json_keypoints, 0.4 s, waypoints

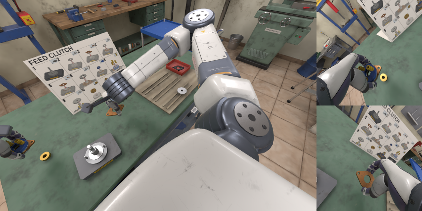R 464 -176 108, 0 0 -100, 99 -12 1, 51, tips 15 13 124, 24 80 125, 7 79 125, -10 42 56, -22 42 51. L 560 153 128, 2 0 -100, -98 18 -2, 51, tips 15 -14 124, 24 -79 125, 7 -80 126, -10 -43 56, -22 -42 51. Base. Camera 101 -57 549, 41 -47 -78, -75 -66 0
{"right": {"points": [463.8, -175.7, 228.1, 429.2, -171.8, 108.0, 499.6, -180.2, 108.3], "thumb": [14.8, 13.5, 124.4], "index": [24.1, 79.7, 125.5], "middle": [6.6, 79.1, 125.3], "ring": [-10.1, 42.4, 56.1], "little": [-21.7, 41.5, 51.3]}, "left": {"points": [558.4, 152.4, 247.5, 525.7, 159.0, 127.0, 595.2, 146.3, 128.1], "thumb": [15.0, -13.8, 124.3], "index": [24.1, -79.2, 125.4], "middle": [6.6, -79.8, 125.6], "ring": [-9.8, -43.2, 56.1], "little": [-21.9, -42.2, 51.0]}, "base": [0.0, 0.0, 0.000]}

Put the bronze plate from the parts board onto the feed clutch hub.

{"right": {"points": [406.7, -21.7, 242.7, 379.8, -17.1, 122.5, 435.2, -27.0, 122.9], "thumb": [16.7, 38.3, 119.6], "index": [22.7, 67.4, 123.7], "middle": [6.4, 66.7, 122.4], "ring": [-10.3, 42.6, 55.8], "little": [-21.0, 40.6, 52.1]}, "left": {"points": [557.5, 152.5, 249.4, 532.4, 157.6, 128.9, 587.0, 147.6, 129.9], "thumb": [17.6, -43.2, 118.2], "index": [22.6, -63.9, 122.9], "middle": [6.5, -65.1, 121.7], "ring": [-9.9, -43.4, 56.0], "little": [-21.6, -42.2, 50.9]}, "base": [0.0, 0.1, 0.000]}
